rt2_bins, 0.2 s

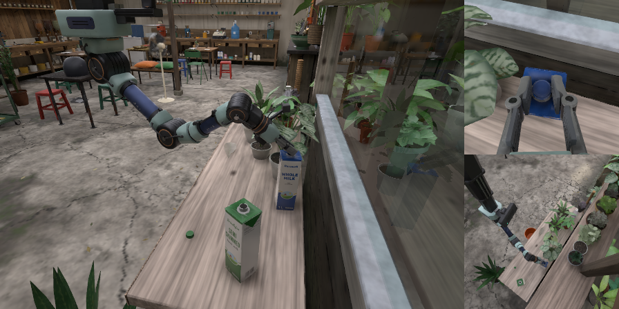R 704 -83 1056, 73 25 -64, 32 -95 0, 26. Base. Camera 676 -869 1449, -19 86 -48, 98 22 1

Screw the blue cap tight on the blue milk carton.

0 128 129 128 128 129 85 212 128 128 128
